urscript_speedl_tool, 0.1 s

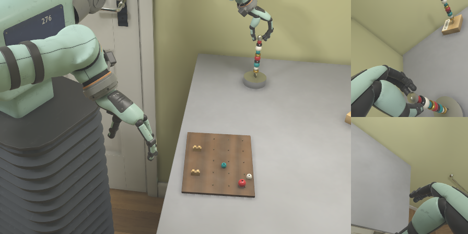R -81 567 680, 0 100 0, 84 0 -55, 81, tips 13 -10 103, 18 89 104, 3 90 105. L 282 694 1382, -2 100 0, -97 -2 -23, 22, tips 13 -22 104, 20 -57 105, 5 -57 105. Base. Camera 875, 0 60 80, 100 0 0

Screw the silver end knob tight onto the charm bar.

speedl(in_tool([0.000, 0.000, 0.000, 0.00, 0.00, 0.00]), a=5) # right
rq_move(0) # right
set_thumb([0.000, 0.000, 0.000]) # right
set_index([0.000, 0.000, 0.000]) # right
set_middle([0.000, 0.000, 0.000]) # right
speedl(in_tool([-0.007, -0.006, -0.006, -0.01, 0.01, -2.02]), a=5) # left
rq_move(184) # left
set_thumb([0.000, 0.000, 0.000]) # left
set_index([0.000, 0.000, 0.000]) # left
set_middle([0.000, 0.000, 0.000]) # left
set_base([0.000, 0.000, 0.00])
